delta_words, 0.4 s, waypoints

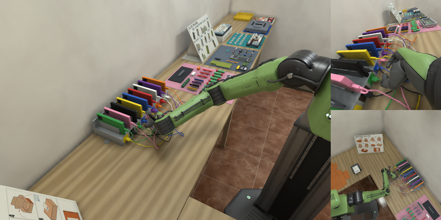R -102 722 792, -65 69 32, 48 6 87, 10, tips 18 30 106, 18 65 108, 6 44 75, -10 40 67. Base. Camera 789, -2 63 78, 100 2 0

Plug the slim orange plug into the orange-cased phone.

R left 19 down 23 away 12 tipaway 0 open 1t500500500i500500500m501500501r500500499 B500500500
